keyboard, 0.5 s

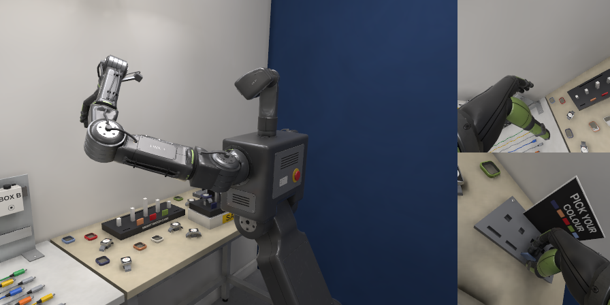R -1 606 1756, 23 97 8, -79 14 60, 15, tips 15 32 124, 23 62 126, 6 62 125, -10 40 66, -21 39 59. L -423 195 1147, 0 100 0, 80 0 -60, 96, tips 15 12 123, 21 -106 124, 4 -106 125, -13 -107 122, -28 -104 102. Base. Camera 657, 1 23 97, 100 -3 0

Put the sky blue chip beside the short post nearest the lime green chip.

R> f7
